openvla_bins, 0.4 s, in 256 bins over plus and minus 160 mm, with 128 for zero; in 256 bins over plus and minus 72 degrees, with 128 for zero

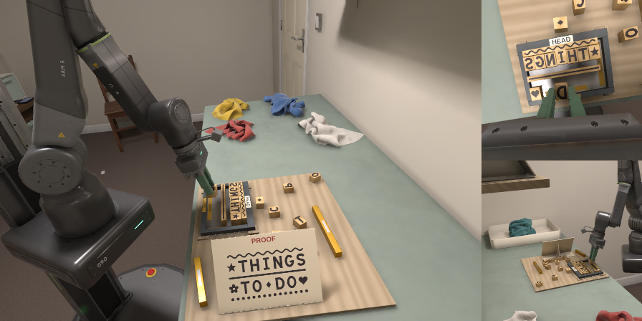R -88 73 725, 34 80 49, -1 53 -85, 21. Base. Camera 519, -9 -84 -53

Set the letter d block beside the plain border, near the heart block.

127 130 136 128 122 124 43 128 128 128
